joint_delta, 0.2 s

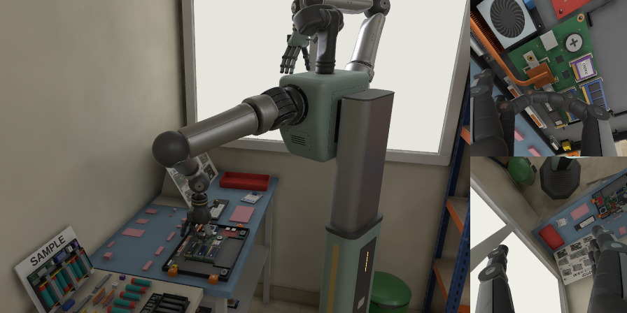R joints -1 146 60 121 -84 73 70, 291 -180 603, 0 0 -100, 0 100 0, 126, tips 0 -75 145, 23 74 147, 0 74 147, -23 74 147. L joints 48 77 -88 124 -60 -28 128, 302 354 24, 2 0 -100, -100 1 -2, 0, tips 0 7 127, 23 -86 141, 0 -4 129, -23 -79 145. Torso joints 817. Base. Camera -659 1139 790, 66 -67 -34, -71 -71 0

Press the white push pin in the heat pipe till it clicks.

R500503499497499500498500 L498492498485496504500500t500482486i500506504m500530473r500502500 B500500500
